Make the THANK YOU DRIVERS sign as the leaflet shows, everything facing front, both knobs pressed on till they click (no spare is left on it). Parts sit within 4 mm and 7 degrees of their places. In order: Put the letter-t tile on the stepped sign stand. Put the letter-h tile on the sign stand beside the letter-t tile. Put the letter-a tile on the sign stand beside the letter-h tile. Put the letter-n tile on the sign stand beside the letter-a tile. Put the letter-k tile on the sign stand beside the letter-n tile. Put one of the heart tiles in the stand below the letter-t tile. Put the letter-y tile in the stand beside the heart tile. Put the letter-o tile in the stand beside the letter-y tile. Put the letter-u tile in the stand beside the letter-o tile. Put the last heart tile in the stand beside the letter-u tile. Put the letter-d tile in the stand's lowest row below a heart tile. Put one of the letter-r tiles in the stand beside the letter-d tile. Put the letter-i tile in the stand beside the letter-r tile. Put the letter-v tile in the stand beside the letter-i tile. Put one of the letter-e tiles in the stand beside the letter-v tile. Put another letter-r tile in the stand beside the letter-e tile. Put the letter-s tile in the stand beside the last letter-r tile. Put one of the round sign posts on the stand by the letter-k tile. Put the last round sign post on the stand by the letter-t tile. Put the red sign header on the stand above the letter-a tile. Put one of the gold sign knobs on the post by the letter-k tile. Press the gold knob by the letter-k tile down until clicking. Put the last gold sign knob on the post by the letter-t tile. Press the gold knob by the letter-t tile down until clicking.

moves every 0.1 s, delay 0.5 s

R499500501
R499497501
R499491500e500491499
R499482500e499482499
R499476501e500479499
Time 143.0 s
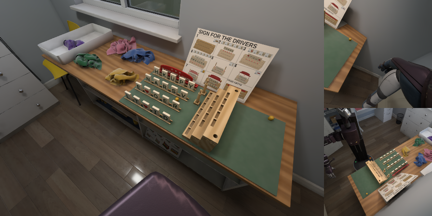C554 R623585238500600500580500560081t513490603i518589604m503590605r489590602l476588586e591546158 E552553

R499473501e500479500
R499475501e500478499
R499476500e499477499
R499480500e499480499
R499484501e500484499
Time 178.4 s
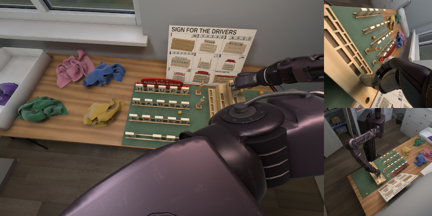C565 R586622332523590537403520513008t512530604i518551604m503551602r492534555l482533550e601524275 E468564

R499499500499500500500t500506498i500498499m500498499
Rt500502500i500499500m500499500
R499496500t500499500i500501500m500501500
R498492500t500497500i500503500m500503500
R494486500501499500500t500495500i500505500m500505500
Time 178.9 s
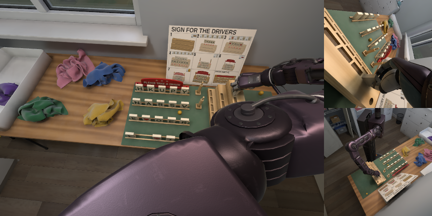C565 R588624332513593534401509512008t512530604i518551604m503551602r492534555l482533550e603530273 E468564

R488484501502496501500
R475488503505490504500t500493500i500502501m501502501
R462495505508485506500i501501501m501501502
R449504507509479508500i501501501m501501502
R441512508510475509500m501501502
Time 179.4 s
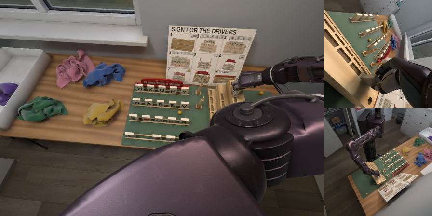C565 R587622332513593534401509512013t512528604i518553604m503553602r492534555l482533550e603529273 E468564

R436517509511473511500i501501500m501501501
R434518509510472512500i501501500m501501501
R435517510509472513500
R435517510508471513500
R435517511506472511500
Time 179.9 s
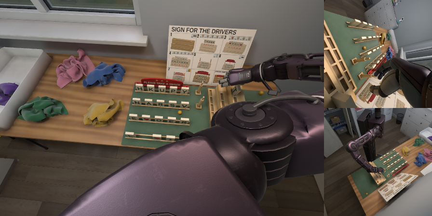C565 R569619335493589546401500486024t512521604i519557605m504557604r492534555l482533550e603531274 E468564

R434517512504472509500
R433515513502474503500e451524552
R432513514500476496500e442518550
R432510515499478488500e434509547
R431508516500480482500e423502544
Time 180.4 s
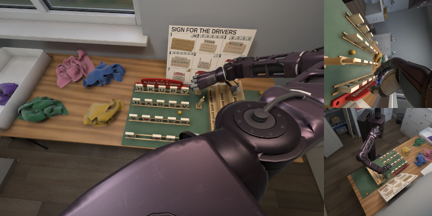C565 R534628341450574545423486438025t512521604i520558605m505558605r492534555l482533550e597549294 E468564

R431507517502480479500
R434508516504481480500
R444509513506483483500
R456509509506487486500
R473507504505492491500
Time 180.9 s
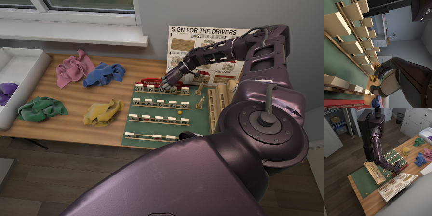C565 R498635348439577519458488410025t512521604i520558605m505558605r492534555l482533550e569560322 E468564

R486506501503495496500
R495504500
R498501499
hold
hold
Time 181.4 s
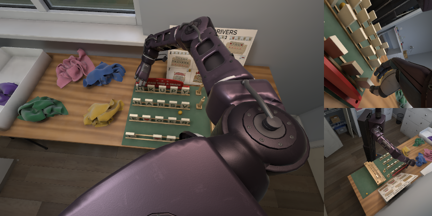C565 R471640355461592509485504401025t512521604i520558605m505558605r492534555l482533550e527562333 E468564

hold
hold
R501499498
hold
R501499498
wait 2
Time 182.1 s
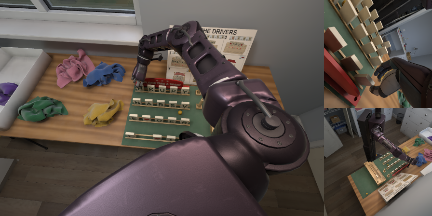C565 R468642356463592510488506401025t512521604i520558605m505558605r492534555l482533550e520564332 E468564

hold
R499503498500500499500
R499507498501500499500
R500511498
R500513499
R500512499
